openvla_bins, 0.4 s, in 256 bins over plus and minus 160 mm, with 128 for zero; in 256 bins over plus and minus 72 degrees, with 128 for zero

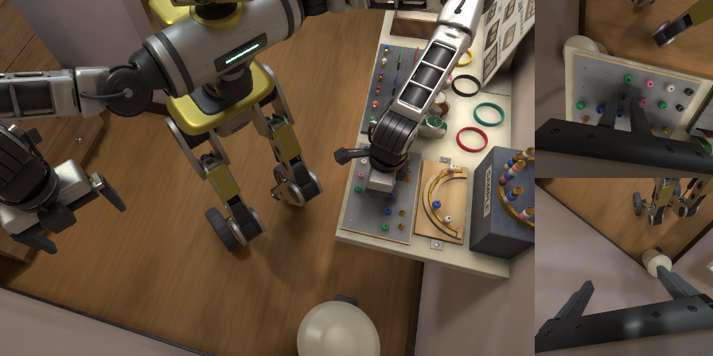R -290 74 606, 9 47 88, 82 -53 20, 110. L 238 22 842, 9 47 88, 29 -86 43, 21. Base. Camera 812, -9 -47 -88

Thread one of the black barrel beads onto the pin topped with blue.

128 128 128 128 128 128 255 129 134 139 128 128 128 49 128 128 128
